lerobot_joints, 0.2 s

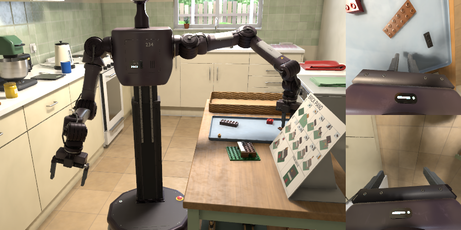R joints 17 11 -3 82 -22 -100 26, 528 -302 -16, -1 -27 -96, 8 96 -27, 110. L joints 47 104 -82 75 -60 17 24, 230 696 56, 0 0 -100, 68 74 0, 23. Torso joints 733. Base. Camera 1653 50 623, -94 6 -33, 6 100 -2
{"right_j1.pos": 17.0, "right_j2.pos": 11.2, "right_j3.pos": -3.4, "right_j4.pos": 82.1, "right_j5.pos": -21.6, "right_j6.pos": -100.1, "right_j7.pos": 25.7, "right_grip.pos": 100, "left_j1.pos": 47.4, "left_j2.pos": 103.6, "left_j3.pos": -81.6, "left_j4.pos": 75.0, "left_j5.pos": -59.6, "left_j6.pos": 17.2, "left_j7.pos": 24.3, "left_grip.pos": 21, "t1.pos": 733.4, "forward.pos": 0.0, "left.pos": 0.0, "turn_left.pos": 0.0}

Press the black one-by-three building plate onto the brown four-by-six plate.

{"right_j1.pos": 16.9, "right_j2.pos": 11.2, "right_j3.pos": -3.4, "right_j4.pos": 82.1, "right_j5.pos": -21.6, "right_j6.pos": -100.0, "right_j7.pos": 25.7, "right_grip.pos": 100, "left_j1.pos": 47.3, "left_j2.pos": 96.4, "left_j3.pos": -79.0, "left_j4.pos": 59.0, "left_j5.pos": -64.0, "left_j6.pos": 19.5, "left_j7.pos": 31.6, "left_grip.pos": 21, "t1.pos": 733.4, "forward.pos": -0.1, "left.pos": 0.0, "turn_left.pos": 0.0}
